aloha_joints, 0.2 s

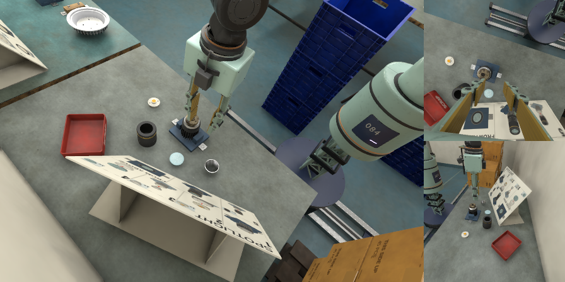R joints 34 43 95 1 41 -44, 718 -453 157, 1 1 -100, -16 99 0, 57. Torso joints 167. Base. Camera 1057 -246 678, -49 -23 -84, -66 73 19
[0.585, 0.755, 1.664, 0.015, 0.719, -0.760, 0.32, 0.167, 0.000, 0.000, 0.000]

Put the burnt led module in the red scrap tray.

[0.627, 0.784, 1.634, 0.002, 0.722, -0.791, 0.32, 0.167, 0.000, 0.000, 0.000]
